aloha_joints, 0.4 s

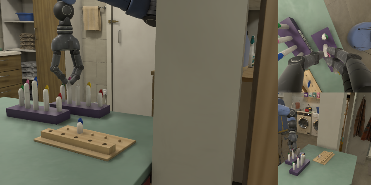R joints 119 45 -123 112 -70 15 -6, 717 -281 134, 0 3 -100, -94 34 1, 3, tips 0 -13 175, 15 15 177, -15 11 177. Torso joints 658. Camera 1543 561 341, -83 -51 -22, -53 85 2
[2.081, 0.781, -2.145, 1.954, -1.226, 0.259, -0.105, 0.02, 0.000, -0.013, 0.175, 0.015, 0.015, 0.177, -0.015, 0.011, 0.177, 0.658]

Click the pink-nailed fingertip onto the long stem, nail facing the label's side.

[2.068, 0.782, -2.147, 1.952, -1.219, 0.248, -0.107, 0.00, 0.000, 0.002, 0.169, 0.015, 0.003, 0.173, -0.015, 0.001, 0.173, 0.657]
